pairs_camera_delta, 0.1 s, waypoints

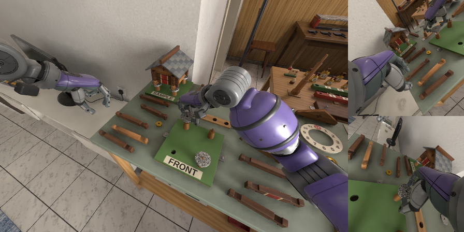R 52 6 485, 1 65 76, -59 -61 53, 26, tips 17 19 107, 17 76 107, 6 45 62, -10 43 55. L -251 -31 432, 0 67 74, -63 58 -52, 32, tips 15 -24 124, 24 -70 126, 6 -70 125, -10 -40 66. Base. Head 0 48. Camera 441, 0 -67 -74

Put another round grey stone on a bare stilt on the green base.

R: position x=+0 y=+1 z=+1 grip=-14 thumb thumb_x=+1 thumb_y=+6 thumb_z=-1 index index_x=+0 index_y=-4 index_z=-1 middle middle_x=+0 middle_y=+0 middle_z=+1 ring ring_x=+0 ring_y=-1 ring_z=+1 | L: position x=+0 y=+0 z=+0 rotation rx=+0.1 ry=-0.1 rz=+0.1 grip=+1 thumb thumb_x=+0 thumb_y=+0 thumb_z=+0 index index_x=+0 index_y=+0 index_z=+0 ring ring_x=+0 ring_y=+0 ring_z=+0 | base forward=+0 left=+0 turn_left=+0.0 | head pan=-0.9 tilt=-0.6
